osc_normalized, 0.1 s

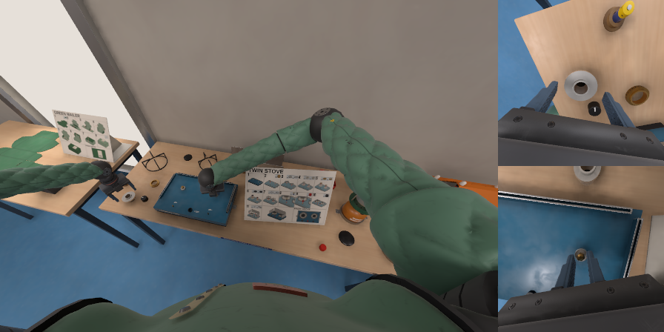R 632 149 82, 24 2 -97, 7 -100 0, 22. L 674 647 61, 1 -1 -100, 72 -69 1, 84. Base. Head -4 49. Camera 143 3 859, 65 -5 -76, -7 -100 1

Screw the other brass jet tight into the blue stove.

[0.002, 0.000, 0.000, -0.005, 0.043, 0.000, 0.51, 0.000, 0.000, 0.000, 0.000, 0.000, 0.000, -0.53, 0.000, 0.000, 0.000, 0.000, 0.000]
